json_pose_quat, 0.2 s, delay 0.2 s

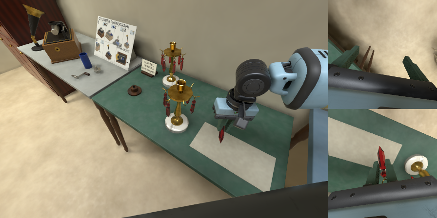R 418 -261 179, 0 1 -100, 21 98 1, 16. L 399 420 329, 0 0 -100, 0 100 0, 110. Base. Camera 174 -12 587, 66 -10 -75, -15 -99 0
{"right": {"position": [0.418, -0.261, 0.179], "rotation": [0.003, -0.107, -0.994, -0.004], "gripper": 0.016}, "left": {"position": [0.399, 0.420, 0.329], "rotation": [0.000, -0.001, 1.000, 0.000], "gripper": 0.110}, "base": [0.000, 0.000, 0.000]}

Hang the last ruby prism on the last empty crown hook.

{"right": {"position": [0.448, -0.203, 0.220], "rotation": [-0.135, -0.017, -0.991, -0.001], "gripper": 0.012}, "left": {"position": [0.399, 0.420, 0.328]}}
